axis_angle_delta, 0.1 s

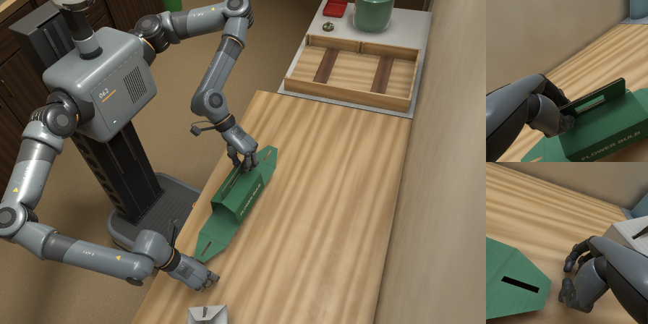R 581 -290 773, -5 29 -95, 99 -12 -9, 2, tips 18 33 107, 25 59 109, 6 44 75, -13 40 67. L 545 3 917, 5 -17 -98, -100 -2 -4, 0, tips 17 -39 122, 24 -55 124, 6 -56 122, -14 -43 56. Base. Camera 1004 -581 1859, -39 50 -78, 85 52 -9

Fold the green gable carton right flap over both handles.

right position: 0.0 0.0 0.0; gripper: 0.2; thumb: 0.0 0.0 0.0; index: 0.0 0.1 0.0; middle: 0.0 0.0 0.1; ring: 0.0 0.0 0.0
left position: 0.0 0.0 0.0; rotation: -0.85 -0.21 0.49 0.1; gripper: 0.0; thumb: 0.2 -0.9 -0.3; index: -0.1 0.7 -0.3; middle: 0.0 0.2 -0.1; ring: 0.0 0.0 0.0
